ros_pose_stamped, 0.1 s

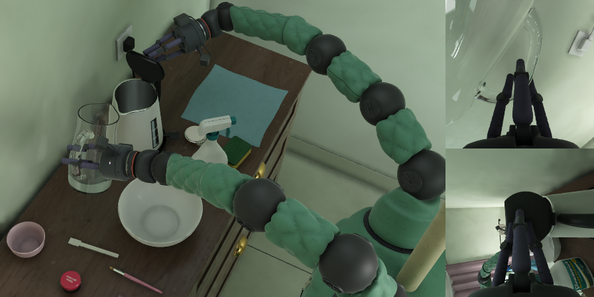R 790 -271 1093, 51 84 -16, 43 -42 -80, 22. L 803 97 1062, 96 18 -22, -29 72 -63, 28. Camera 185 860 2338, 19 -59 -78, -90 -42 10
right_pose: {position: {x: 0.7899, y: -0.2708, z: 1.0926}, orientation: {x: -0.762, y: -0.030, z: -0.357, w: 0.540}}
right_gripper: {position: 0.0219}
left_pose: {position: {x: 0.8027, y: 0.0969, z: 1.0621}, orientation: {x: -0.339, y: 0.705, z: -0.160, w: 0.602}}
left_gripper: {position: 0.0281}

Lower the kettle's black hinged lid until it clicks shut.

right_pose: {position: {x: 0.7904, y: -0.2705, z: 1.0910}, orientation: {x: -0.763, y: -0.030, z: -0.357, w: 0.538}}
right_gripper: {position: 0.0004}
left_pose: {position: {x: 0.8089, y: 0.0815, z: 1.0983}, orientation: {x: -0.260, y: 0.733, z: -0.122, w: 0.617}}
left_gripper: {position: 0.0000}
